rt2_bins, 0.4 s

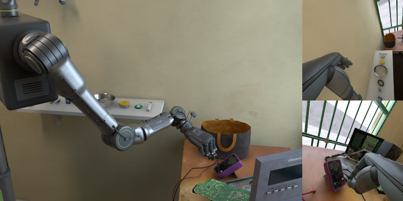R 721 -433 114, 25 -27 -93, 6 -95 30, 0, tips 18 45 147, 19 65 149, 7 53 75, -12 51 67, -26 50 60. L 338 368 761, 0 0 -100, -100 0 0, 114, tips 18 13 147, 25 -124 148, 5 -124 149, -15 -125 145, -33 -123 122. Camera -229 -1247 889, 55 74 -38, 80 -60 0

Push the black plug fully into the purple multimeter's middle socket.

0 132 124 104 109 84 124 255 128 128 128 128 128 128 128 128 128 128 128 128 128 128 128 128 128 128 128 128 128 0 128 128 128 128 128 128 128 128 128 128 128 128 128 128 128
